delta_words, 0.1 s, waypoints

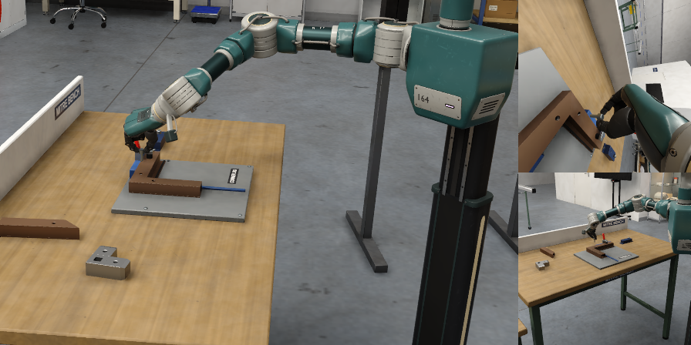R -264 680 1833, -2 84 55, -100 -1 -3, 3, tips 15 34 124, 16 59 125, 7 45 62, -10 43 56, -22 42 51. Base. Camera 793, 2 37 93, 100 -5 0

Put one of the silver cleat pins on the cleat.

R down 20 tipaway 0 close 3t501508498i501492497m500499502r500500500l500500500 B500500500
